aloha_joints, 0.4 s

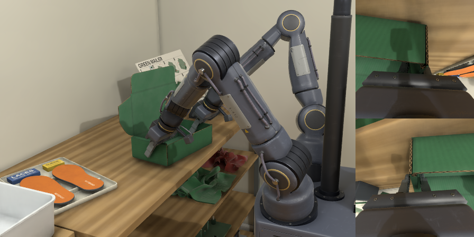R joints -14 19 1 119 -73 32 79, 497 -172 45, 57 -9 -82, 15 99 0, 26. L joints -9 28 13 108 -67 30 61, 540 90 44, 56 -9 -82, 15 99 -1, 27. Torso joints 407. Base. Camera -160 1219 578, 44 -84 -30, -89 -45 -4
[-0.152, 0.497, 0.232, 1.892, -1.177, 0.527, 1.056, 0.24, -0.253, 0.338, 0.019, 2.072, -1.272, 0.561, 1.379, 0.23, 0.407, 0.000, 0.000, 0.000]

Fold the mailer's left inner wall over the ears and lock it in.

[-0.153, 0.496, 0.233, 1.893, -1.183, 0.530, 1.061, 0.24, -0.257, 0.338, 0.012, 2.073, -1.279, 0.559, 1.386, 0.23, 0.451, 0.000, 0.000, 0.000]
